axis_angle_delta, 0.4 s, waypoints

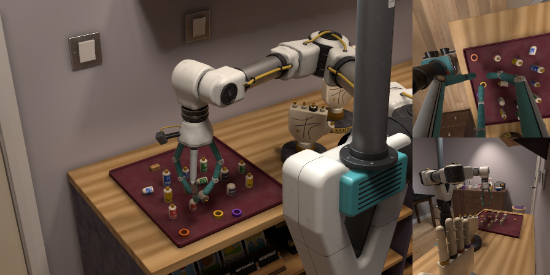R 450 26 99, 0 -1 -100, 75 -67 0, 29, tips 0 -21 199, 18 11 199, -18 10 199. Base. Camera -454 647 873, 71 -51 -49, -58 -81 -1

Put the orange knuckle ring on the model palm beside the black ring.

position: -0.6 4.0 -3.2; rotation: 0.13 0.00 -0.99 4.6; gripper: 3.0; thumb: 0.0 0.0 0.0; index: 0.0 0.0 0.0; middle: 0.0 0.0 0.0
base: 0.0 0.0 0.0
